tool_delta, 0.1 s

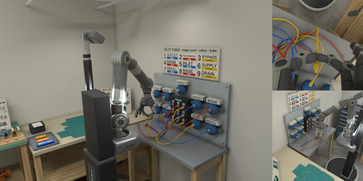R 73 617 1672, 1 99 11, -85 -5 53, 0, tips 0 -14 158, 30 95 176, 0 8 161, -30 94 176. Base. Camera 810, -1 23 97, 100 4 0

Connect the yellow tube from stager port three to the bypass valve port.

R505470458504499514500t500513492i500501500m500478485r500500500 B500500500
